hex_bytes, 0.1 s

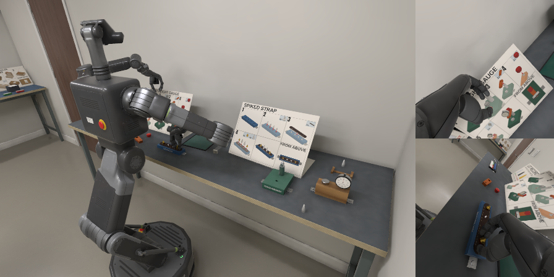R -224 658 1212, 1 100 0, -69 1 73, 22, tips 15 29 124, 24 65 125, 6 66 126, -10 41 66, -22 40 59. L -364 397 1543, 0 100 0, -78 0 -62, 25, tips 15 -27 124, 24 -67 126, 6 -66 125, -10 -40 66, -21 -39 60. Base. Camera 699, -3 45 89, 100 7 0

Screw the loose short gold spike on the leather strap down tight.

7F97FD7FE7F78025A8C5C800800800800800800800800800800800800800800800800800800800800800BFB800800800800800800800800800800800800800800800800800800
